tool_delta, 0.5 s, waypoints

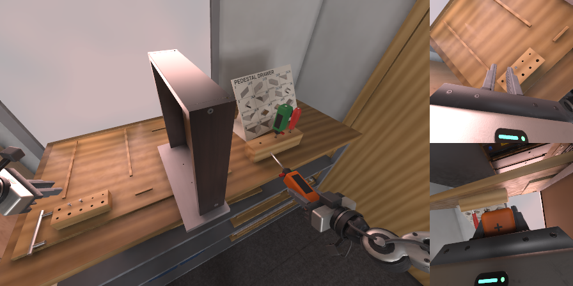R 259 441 282, -32 39 87, -94 0 -34, 42. L -460 402 264, 2 81 59, 82 33 -48, 22. Base. Camera 540, 0 66 75, 100 0 0

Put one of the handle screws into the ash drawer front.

R499500500500500500490 L470525543462479491500 B500500500
